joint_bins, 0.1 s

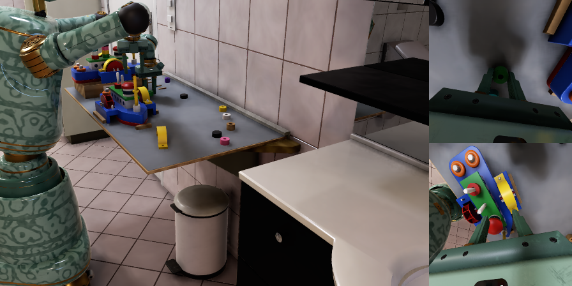R joints 131 26 -98 113 -97 95 -29, 445 -52 952, 1 7 -100, 100 -9 1, 50. L joints 113 30 -107 96 -113 90 -43, 552 133 801, 0 1 -100, -99 -16 0, 31. Torso joints 181. Base. Camera 100 -1590 1331, 38 83 -40, 91 -40 2

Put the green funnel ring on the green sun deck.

125 138 124 125 124 125 130 117 135 126 131 134 131 135 132 65 128 128 128 128
